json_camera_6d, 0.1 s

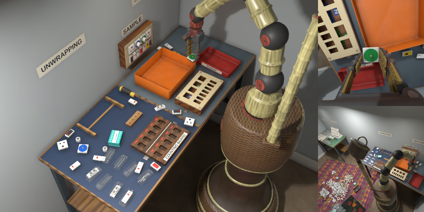R 198 -295 2037, -1 65 76, -68 -56 48, 47. Base. Camera 1474, 0 -66 -75
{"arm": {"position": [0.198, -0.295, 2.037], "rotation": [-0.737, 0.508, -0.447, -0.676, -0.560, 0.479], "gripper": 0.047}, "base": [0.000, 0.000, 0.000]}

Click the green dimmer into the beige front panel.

{"arm": {"position": [0.210, -0.244, 1.994], "rotation": [-0.668, 0.558, -0.492, -0.744, -0.500, 0.444], "gripper": 0.038}, "base": [0.000, 0.000, 0.000]}
